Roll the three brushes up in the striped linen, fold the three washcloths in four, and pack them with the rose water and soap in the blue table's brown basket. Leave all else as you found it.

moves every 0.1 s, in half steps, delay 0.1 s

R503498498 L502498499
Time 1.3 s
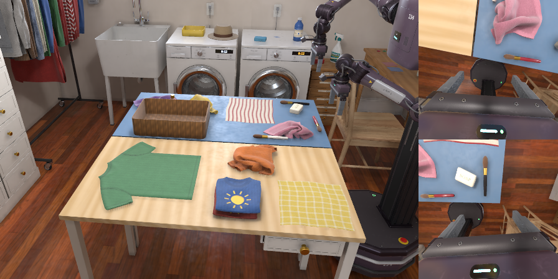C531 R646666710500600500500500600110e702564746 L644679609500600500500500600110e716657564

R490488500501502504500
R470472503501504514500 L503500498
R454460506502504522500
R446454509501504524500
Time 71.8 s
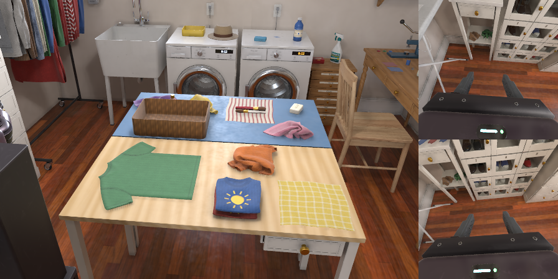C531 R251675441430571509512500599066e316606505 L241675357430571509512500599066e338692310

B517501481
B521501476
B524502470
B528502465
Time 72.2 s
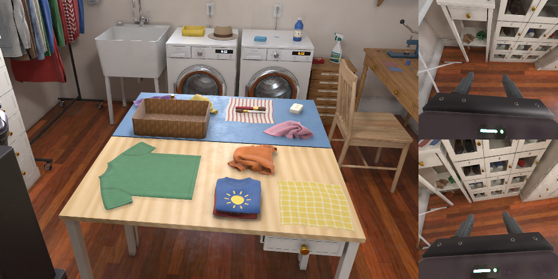C531 R246676450431571513519500598066e316606508 L230676366431571513518500598066e326692313

B531501461
B535501458
B538502454
B541502450
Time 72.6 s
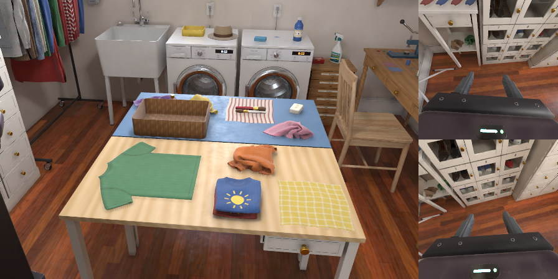C531 R241676465433571521530500595066e318606514 L215676384433571521530500595066e305692319

B543501446
B546501443
B549502439
B551502437
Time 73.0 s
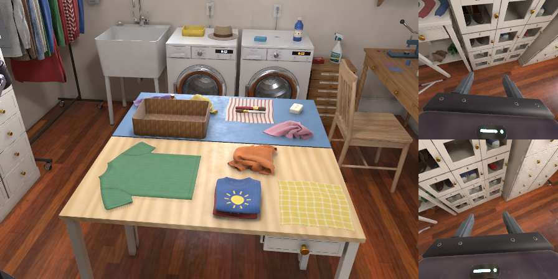C531 R237676487438571532546500589066e321606522 L198676412437571533546500589066e276692332

B553501435
B555501433
B556501431
B557501430
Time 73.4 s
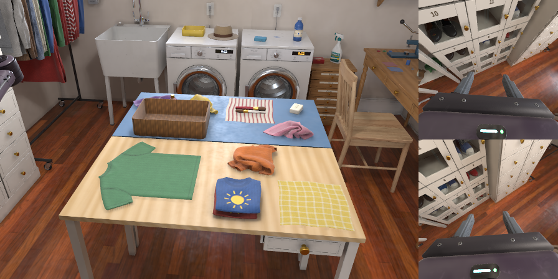C531 R237676515446571544563500578066e326606532 L183676449445571545563500578066e244692354

B558501429
B558501428
B558501428
B558501428
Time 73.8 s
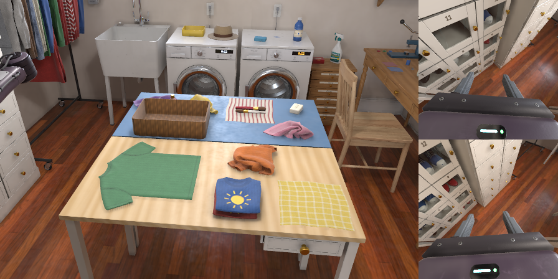C531 R243676544457571555579500562066e334606541 L177676491456571555578500562066e215692385

B558501428
B558501429
B557501431
B555502433
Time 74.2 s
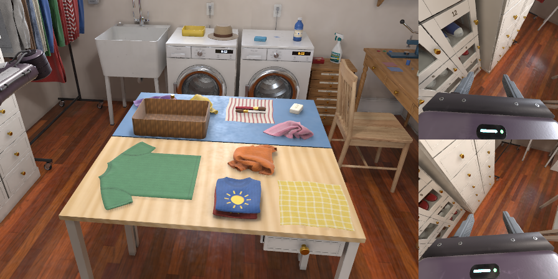C531 R254676567468571563589500546066e344606548 L178676529468571563589500546066e194692422

B553502434
B551501436
B550501439
B547501442
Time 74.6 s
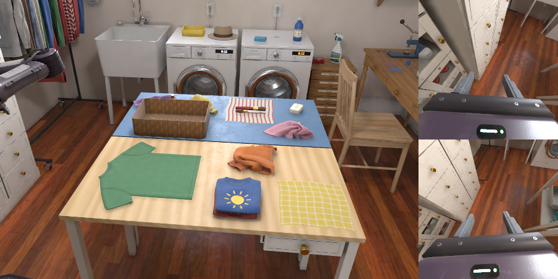C531 R272676592483571568597500524066e354606553 L190676571483571568597500524066e182692460

B545502444
B542502448
B539502452
B535501456
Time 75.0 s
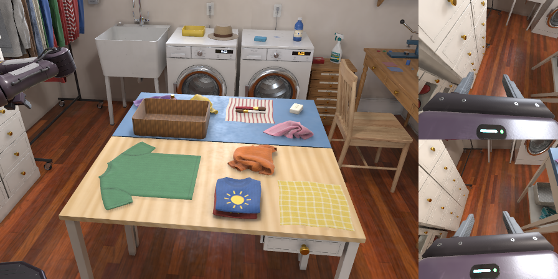C531 R289676608494571570600500508066e363606555 L204676601494571570600500508066e177692493

B532501460
B529502465
B525502469
B521501473
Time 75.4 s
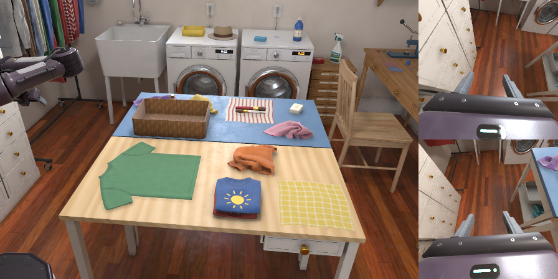C531 R302676616503571570600500496066e370606555 L217676620503571571600500496066e178692517

B518501478
B514501484
B509501489
B505500493
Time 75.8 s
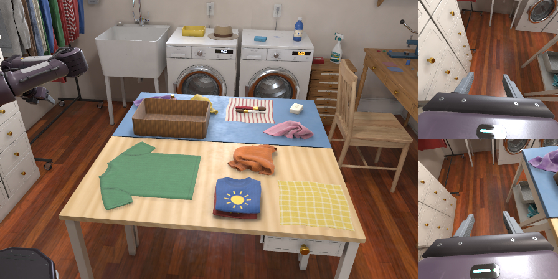C531 R309676621507571570600500490066e374606555 L225676629507571570600500490066e179692530

hold
B502500500
B505501501
B509501500
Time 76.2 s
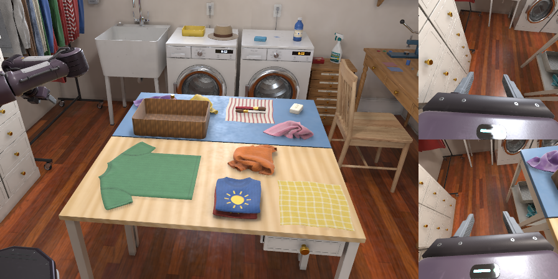C531 R310675621508571570599500489066e374606555 L226675630508571570599500489066e180692533

B512500500
B515500500
B518500500
B520500500
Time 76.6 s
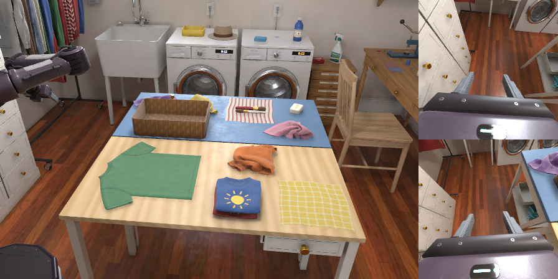C531 R311676627508571570599500489066e375606561 L226676636508571570599500489066e181692538

B523500500
B526501500
B529501500
B531501500
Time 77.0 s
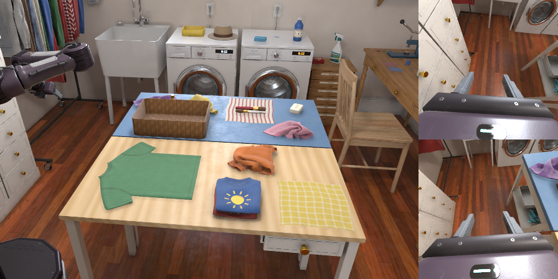C531 R312676637508571570599500489066e376606571 L227676647508571570599500489066e181692548

B534501500
B537501500
B539500500
B541500500
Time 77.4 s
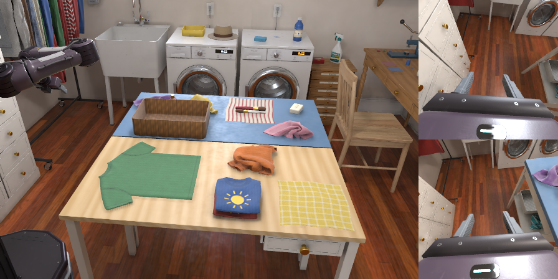C531 R313676653508571570599500489066e377606585 L229676662508571570599500489066e183692563

B543501501
B545501500
B547501500
B549501500
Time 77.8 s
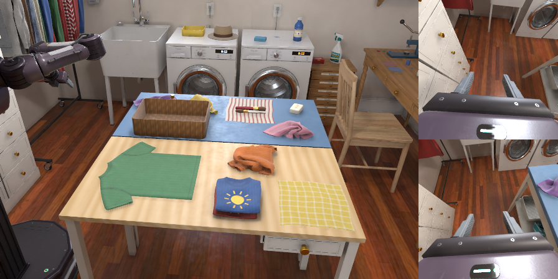C531 R315676672508571570599500489066e379606604 L230676681508571570599500489066e184692581

B551501500
B553501500
B554501500
B555501500
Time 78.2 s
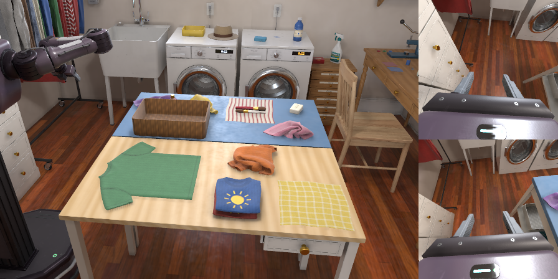C531 R317676695508571570599500489066e381606627 L232676704507571570599500489066e186692604

B556502500
B557502500
B558501500
B558501501
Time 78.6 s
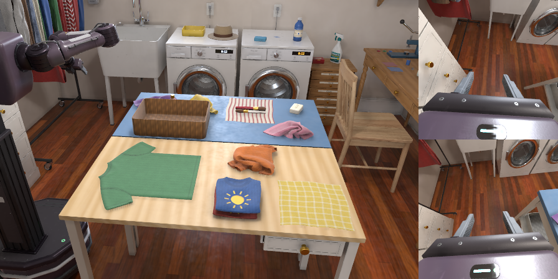C531 R319676720508571570599500489066e382606651 L234676729507571570599500489066e188692628

B559501501
B559501500
B560501500
B560501500
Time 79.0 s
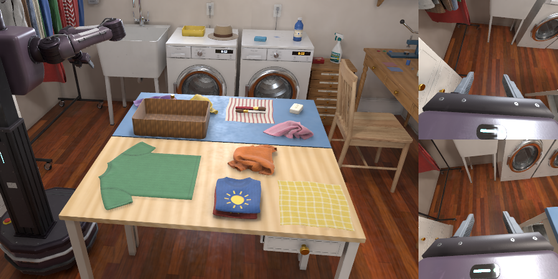C531 R321676746507571570599500489066e385606677 L236676755507571570599500489066e191692654

B559501500
B558501500
B559501500
B558501500
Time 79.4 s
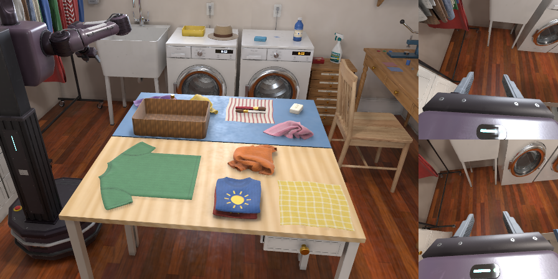C531 R323676772507571570599500489066e387606703 L239676781507571570599500490066e193692680

B557502500
B557502500
B556501500
B554501500
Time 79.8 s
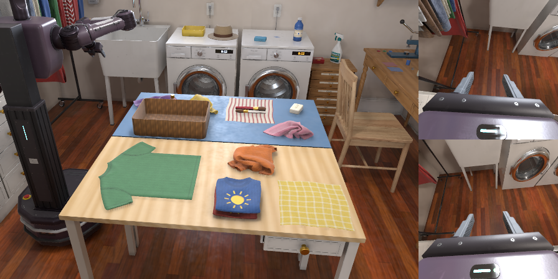C531 R325676797507571570599500489066e389606729 L241676806507571570599500490066e195692705

B552501500
B551501500
B550501501
B548501501
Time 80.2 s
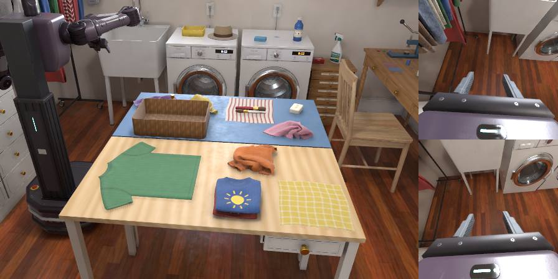C531 R327676820507571570599500490066e391606752 L243676829507571570599500490066e197692729

B546501500
B544501500
B542501500
B539501500
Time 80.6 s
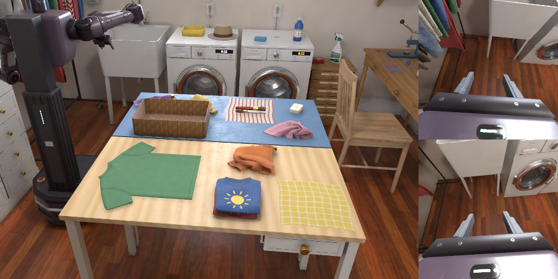C531 R329676840507571570599500490066e393606773 L244676849507571570599500490066e199692749

B537500500
B534500500
B532501500
B529501500
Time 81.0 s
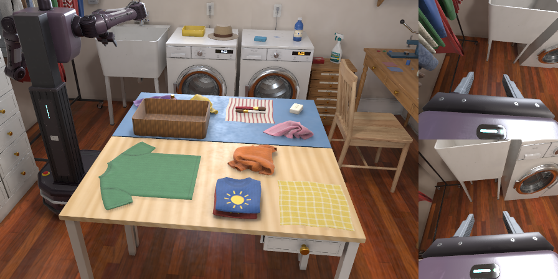C531 R330676856507571570599500490066e394606789 L246676865507571570599500490066e200692766

B527501500
B524500500
B521500500
B518500500
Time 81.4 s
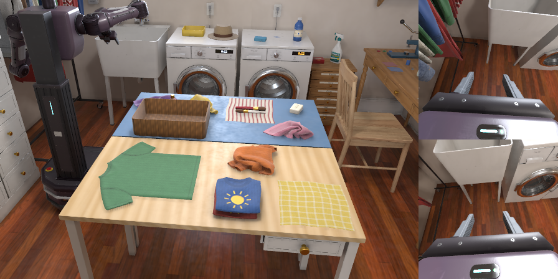C531 R331676868507571570599500490066e395606801 L247676876507571570599500490066e201692778

B515501500
B512500500
B509500500
B506500500
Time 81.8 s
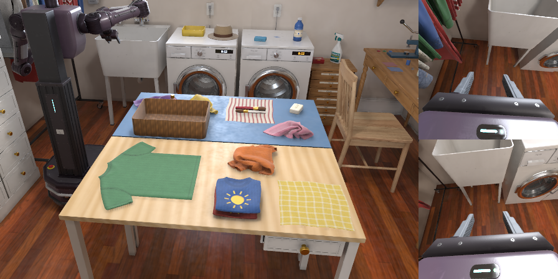C531 R332676874507571570599500490066e396606808 L247676883507571570599500490066e202692784

B503500500
B503500498
B507501492
B514501483
